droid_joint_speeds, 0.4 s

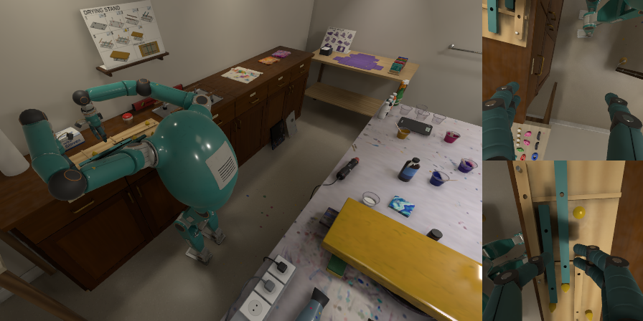R joints 132 14 -76 59 106 -96 86, 469 154 254, -1 -1 -100, 98 -18 -1, 32, tips 0 -25 145, 12 24 147, -12 24 147. L joints 97 132 -46 122 -53 104 -155, 276 425 343, 1 0 -100, -100 0 -1, 126, tips 0 75 145, 12 -74 146, -12 -74 147. Torso joints 409. Base. Camera -670 686 1007, 35 -65 -67, -88 -48 0

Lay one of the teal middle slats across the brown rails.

[-0.10, -0.30, -0.06, -0.35, -0.12, 0.11, -0.11, 0.75, 0.000, 0.000, 0.000, 0.000, 0.000, 0.000, 0.000, 0.000, 0.000, 0.00, 0.00, 0.00, 0.00, 0.00, 0.00, 0.00, 0.00, 0.000, 0.000, 0.000, 0.000, 0.000, 0.000, 0.000, 0.000, 0.000, 0.000, 0.000, 0.000, 0.000]
